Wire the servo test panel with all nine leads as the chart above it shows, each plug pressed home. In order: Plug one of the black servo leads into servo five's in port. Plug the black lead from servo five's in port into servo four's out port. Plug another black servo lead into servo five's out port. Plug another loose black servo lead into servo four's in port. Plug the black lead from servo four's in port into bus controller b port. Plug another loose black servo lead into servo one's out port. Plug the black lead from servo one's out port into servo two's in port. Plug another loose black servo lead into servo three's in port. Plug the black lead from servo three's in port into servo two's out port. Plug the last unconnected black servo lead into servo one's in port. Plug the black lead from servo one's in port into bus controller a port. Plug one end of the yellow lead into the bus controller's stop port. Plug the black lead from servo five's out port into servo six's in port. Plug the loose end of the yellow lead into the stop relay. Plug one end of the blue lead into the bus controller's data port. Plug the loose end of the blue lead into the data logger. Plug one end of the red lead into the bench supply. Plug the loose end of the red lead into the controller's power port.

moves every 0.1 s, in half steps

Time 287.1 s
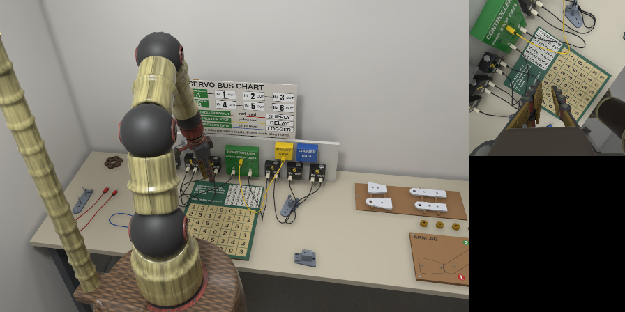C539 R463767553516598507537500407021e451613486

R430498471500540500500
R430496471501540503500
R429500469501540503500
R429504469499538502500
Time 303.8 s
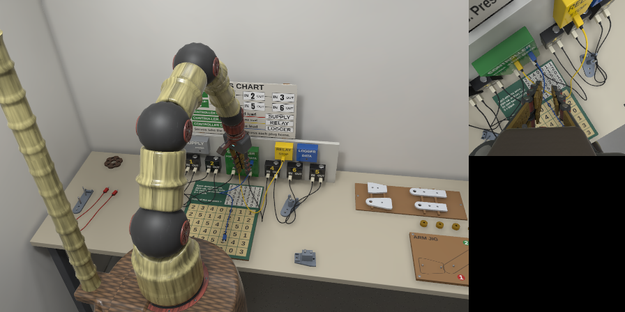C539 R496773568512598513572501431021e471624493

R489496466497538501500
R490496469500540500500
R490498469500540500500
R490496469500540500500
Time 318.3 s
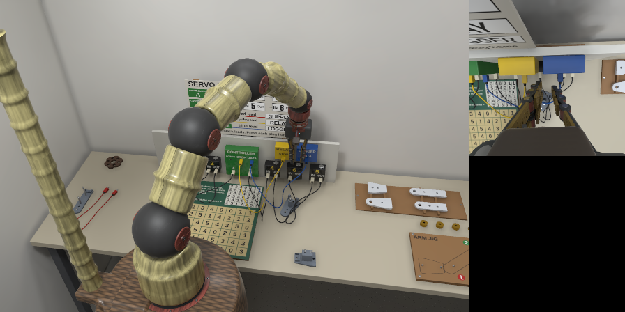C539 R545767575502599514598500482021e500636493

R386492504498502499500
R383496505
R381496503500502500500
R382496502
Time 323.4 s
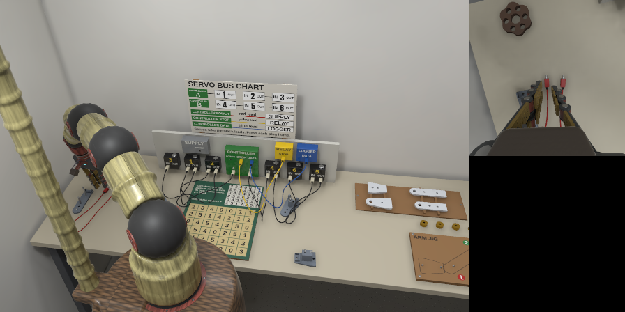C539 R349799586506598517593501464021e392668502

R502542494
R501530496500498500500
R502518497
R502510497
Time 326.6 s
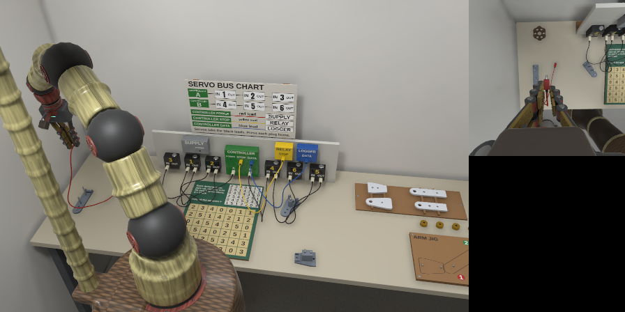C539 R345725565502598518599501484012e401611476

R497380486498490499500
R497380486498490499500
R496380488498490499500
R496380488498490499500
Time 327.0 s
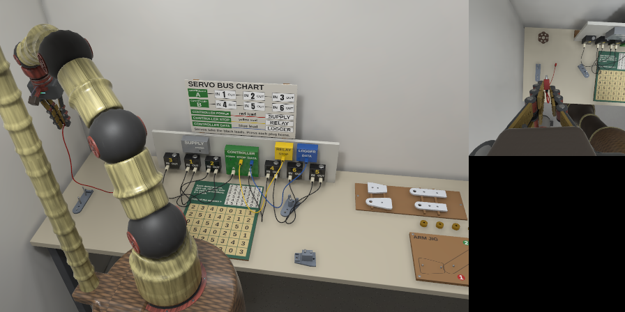C539 R345702562501598518600500491012e405601470

R497380486500490500500
R499382484500490500500
R500380486500490500500
R506384485498490499500
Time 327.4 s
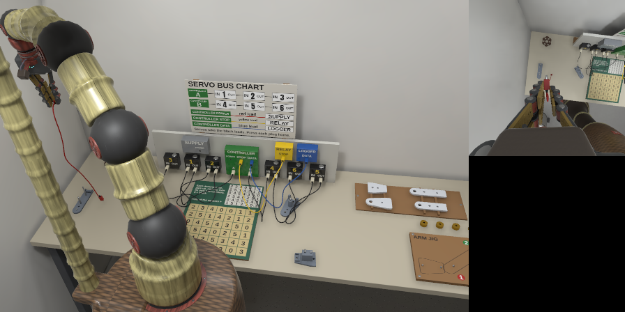C539 R344681560500598518600500497012e409594464

R517388485498490499500
R544410482498490499500
R571432481500490500500
R592464478500490500500
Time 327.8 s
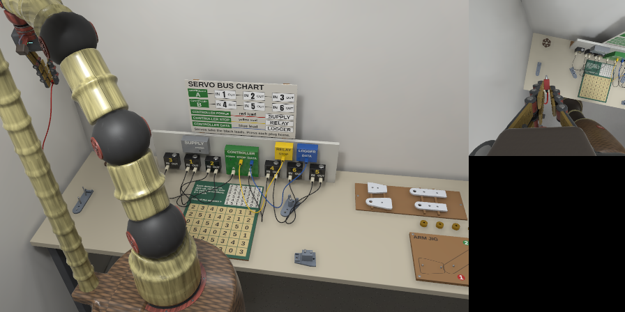C539 R352660557499598518600500505012e416588459

R600486481500490500500
R599504483498492499500
R596510484498492499500
R595510482498492499500
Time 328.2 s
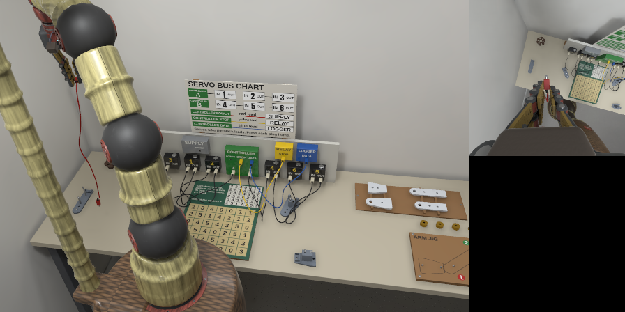C539 R370659554497598518599501511012e427582451

R597510482498492499500
R598508480501492498500
R600508481501494498500e535496473
R598508480499494497500
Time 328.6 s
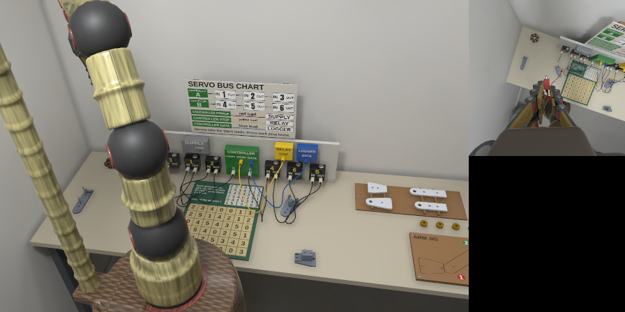C539 R392662550496598518598501518012e437578442

R597508482498492499500
R595506485500492500500
R598510485498494499500
R599510483499494497500
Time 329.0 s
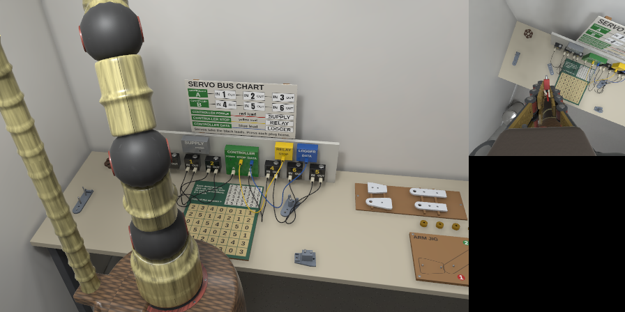C539 R413665548495598517597501523012e443577436

R597508482501494498500
R597508482501494498500
R598508480
R597508482499498497500
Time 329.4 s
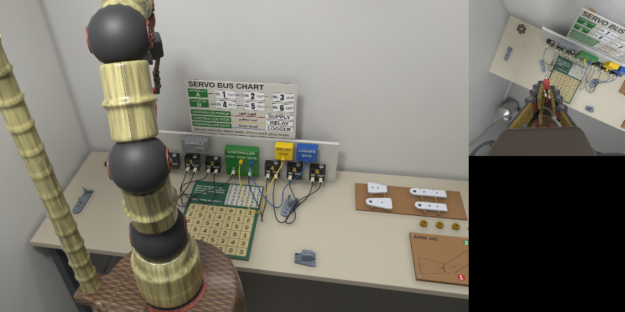C539 R433667544494598517596501527012e448576430

R598510485499498497500
R598510485
R599510483
R597508482
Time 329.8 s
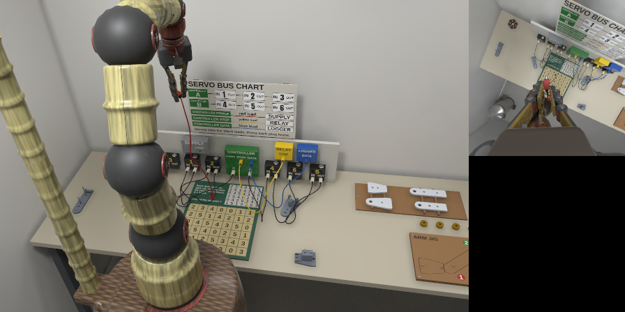C539 R453670542495598517596500528012e451576428

R596508481
R589508483
R577506487
R557504491
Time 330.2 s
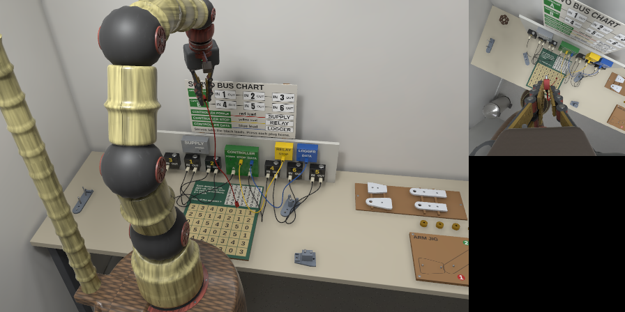C539 R471673539495598517596500528012e453576428

R542502492
R527500492500500500500
R518502495
R509522497
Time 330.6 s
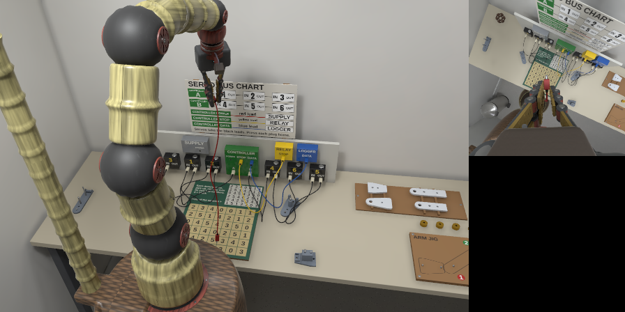C539 R478673538495598517596500528012e454576429

R505542496
R501534496
R501510498
R501496496
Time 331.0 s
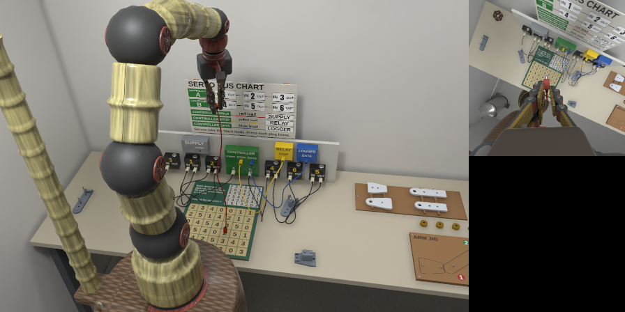C539 R478680538495598517596500528012e455577430

hold
hold
hold
hold
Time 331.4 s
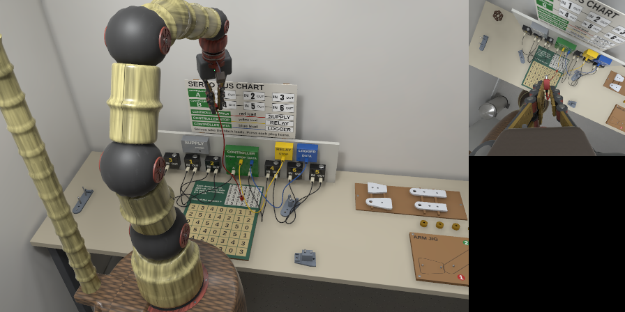C539 R478680538495598517596500528012e455577430

hold
R502498497
hold
hold
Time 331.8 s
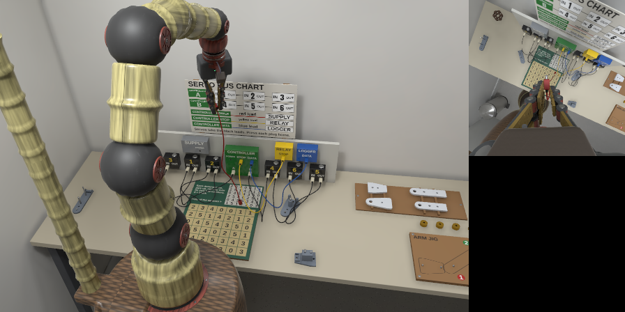C539 R478680538495598517596500528012e455577430

hold
hold
R498540503
R492584512
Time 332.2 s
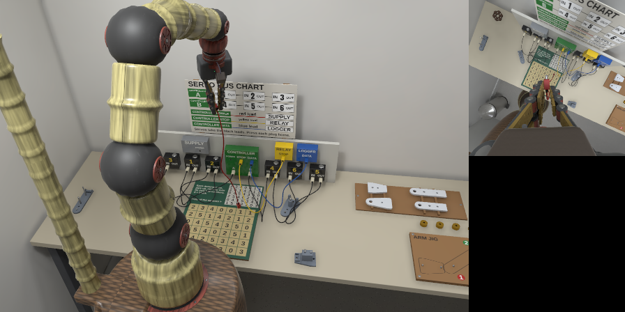C539 R478682538495598517596500528012e455578432

R485608526
R479596541
R469586552501504498500
R464578560503506499500
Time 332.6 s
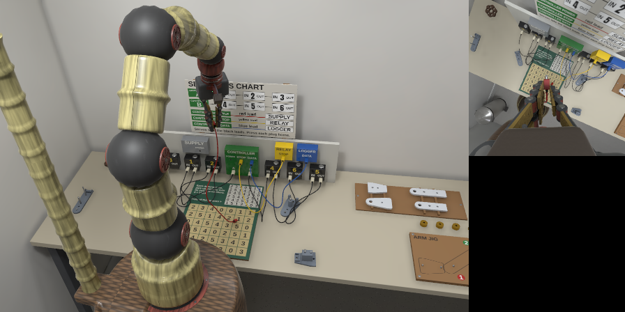C539 R474704546496599516596500527012e457583446

R460574565503512499500
R461572568502518501500
R462574569503524502500
R465574568504526501500
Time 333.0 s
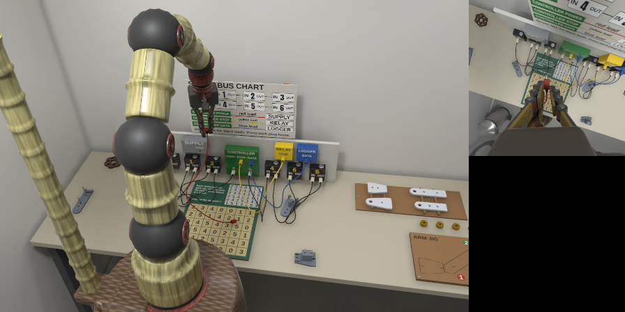C539 R465720561497599516599500515012e456592464

R468576568504526501500
R469576566503526499500
R468580565503526499500
R467580562503526499500
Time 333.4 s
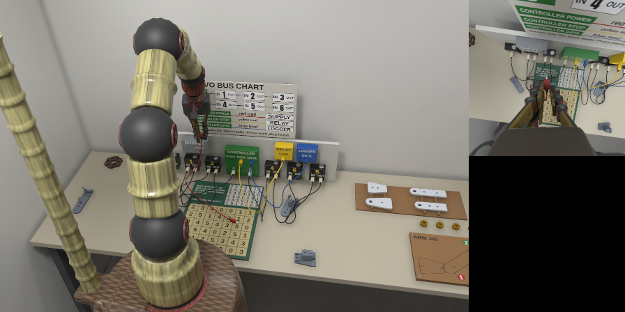C539 R459736575501599516600500497012e454603480

R468584558504524501500
R468584553504520501500
R471586543504514501500
R476582535503508499500
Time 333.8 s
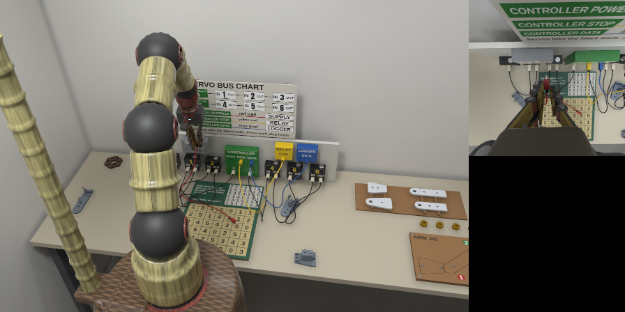C539 R452755587503599517598500482012e450618494

R485574526502504501500
R493560522
R500544514
R503532509
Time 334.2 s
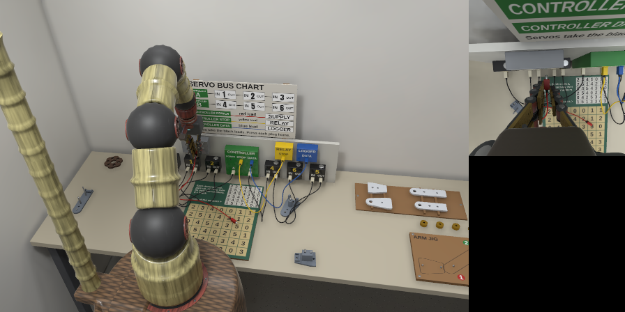C539 R450769592503599517598500481012e449629502

R502520504
R502512501
R502502501
hold
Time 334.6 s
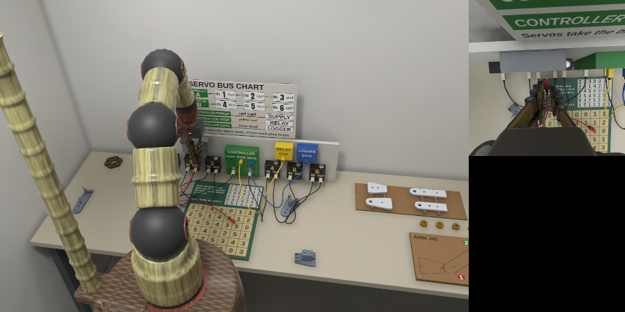C539 R450772593503598517598500481012e449632503

R501496498
hold
hold
hold
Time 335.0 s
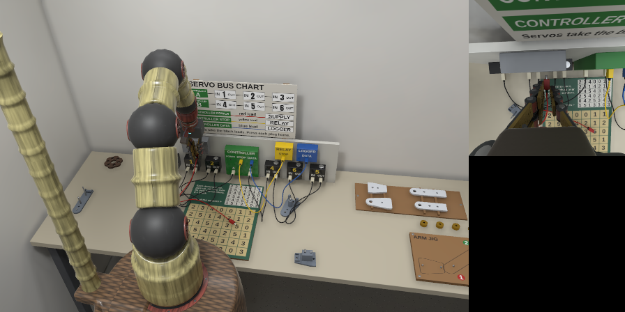C539 R450772593503598517598500481012e449632503

hold
hold
hold
hold
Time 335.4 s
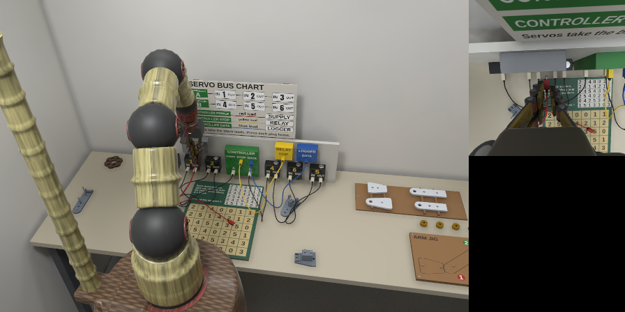C539 R450772593503598517598500481012e449632503

R503494502497498501500
R503494507494496501500
R503496509494498501500
R503498509
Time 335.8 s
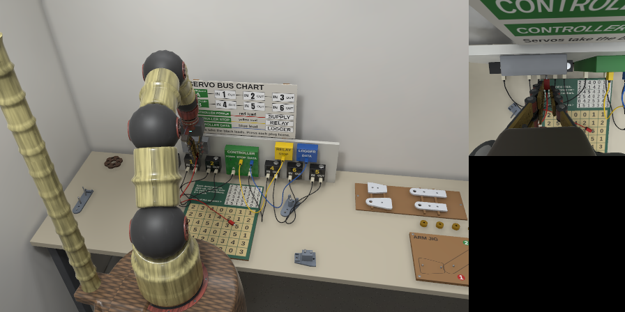C539 R450772595503599514598500482012e449634505

R505494511
R505494511
R506494516
R506496519
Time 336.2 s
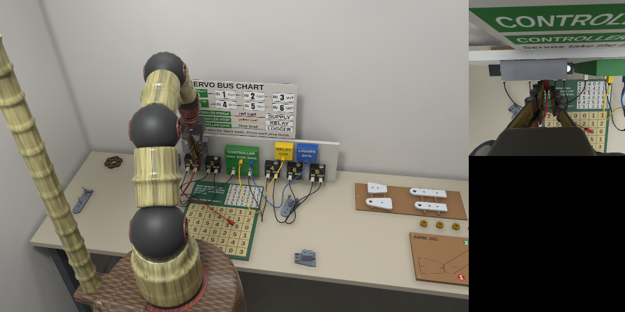C539 R451772596502599513598500482012e450635506

R505496518
hold
R503494507
R502494501
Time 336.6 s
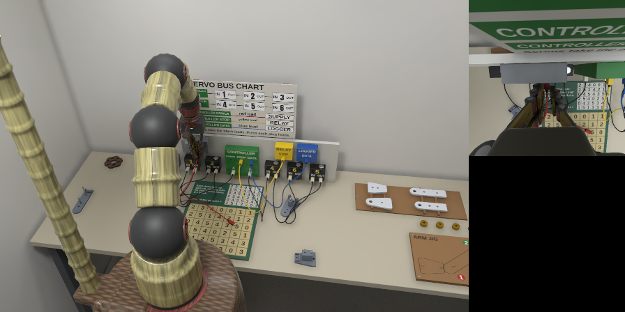C539 R451772597502599513598500482012e450637507

R503494499
hold
hold
R503494499503500499514
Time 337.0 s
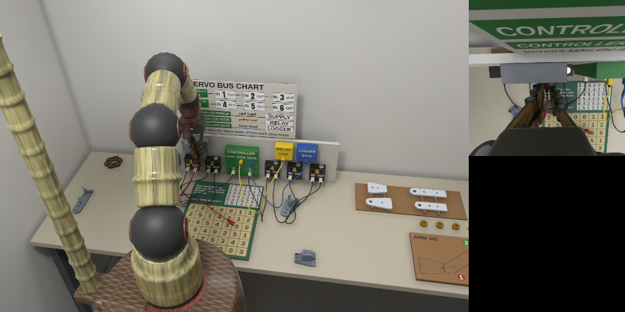C539 R451772597502599514598500482012e450636507

R503494499503500499509
hold
hold
hold
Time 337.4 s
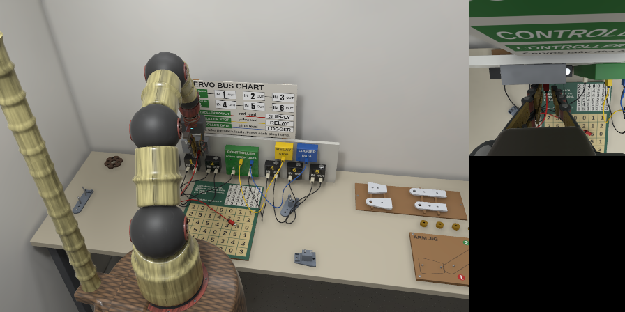C539 R451772598502599514598500482021e450635506

hold
R498484492
R500462483
R506452470500506500500
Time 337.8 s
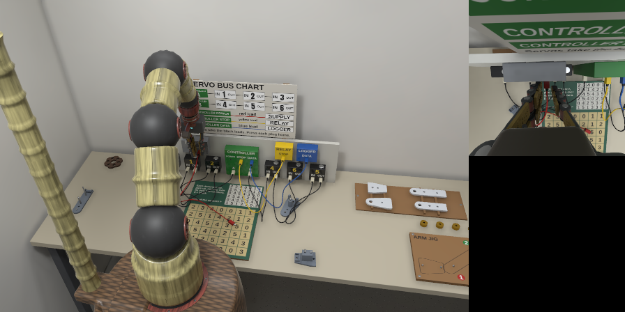C539 R451769597503599515598500482021e449632505

R517462454500518500500
R526482445499528502500
R527490446500534500500
R527496450500538500500
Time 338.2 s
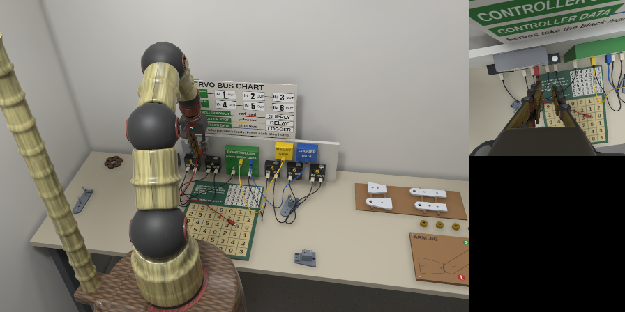C539 R454764588504599515595501469021e451624499

R524498454500538500500
R522496454500538500500
R522496454498538499500
R522494457498540499500
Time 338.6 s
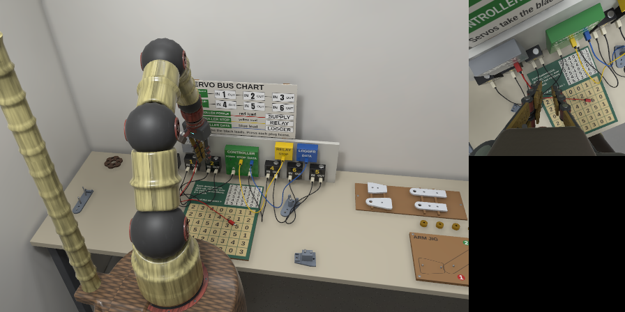C539 R459764578508599513581501441021e452620495

R522498457500540500500
R521496459501538498500
R519498458500538500500
R520500460500538500500
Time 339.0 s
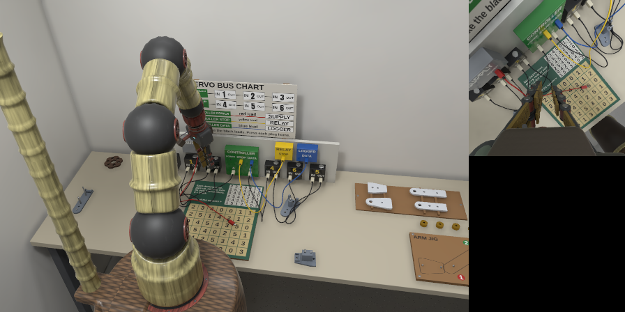C539 R464765569512599510561501421021e453618491

R520502460498538499500
R520506460498538499500
R519508462501538498500
R518510464501538498500
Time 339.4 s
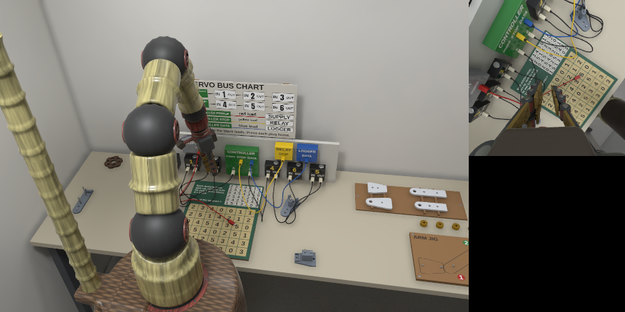C539 R467766562514599507537501407021e454617489

R518514464500538500500
R517518465500540500500
R517520468500540500500
R515522467498538499500
